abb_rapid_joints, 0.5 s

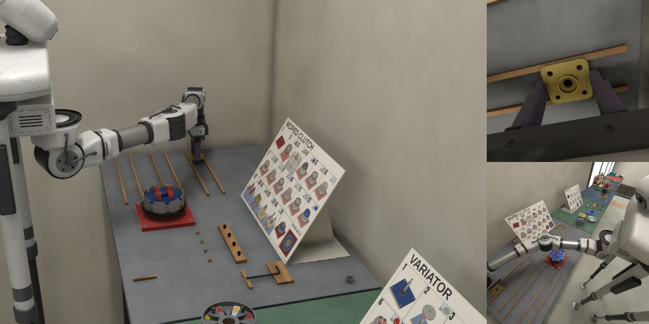R joints -20 91 -95 51 -87 87 -108, 720 480 22, 0 -1 -100, 2 100 -1, 55. Torso joints 644. Base. Camera 251 -1554 903, 28 87 -40, 95 -30 3
MoveAbsJ [-19.7,90.6,-94.8,51.2,-86.9,87.1,-108.1], vmax, fine, tool0;
g_MoveTo 54.7;
Set_torso [644.1];
Set_base [0.0,0.0,0.0];

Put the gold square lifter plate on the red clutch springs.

MoveAbsJ [-3.8,95.2,-92.5,78.1,-84.8,89.2,-96.7], vmax, fine, tool0;
g_MoveTo 51.7;
Set_base [0.0,-0.1,0.0];
